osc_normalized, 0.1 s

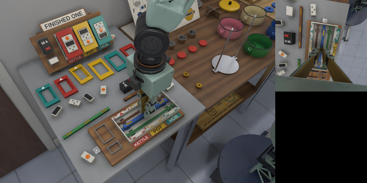R 528 -442 62, 0 0 -100, 1 100 0, 10. Base. Camera 829 -112 747, -38 -48 -79, -80 61 1

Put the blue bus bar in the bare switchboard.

[-0.002, 0.002, -0.006, 0.000, 0.000, 0.000, 1.00, 0.000, 0.000, 0.000]
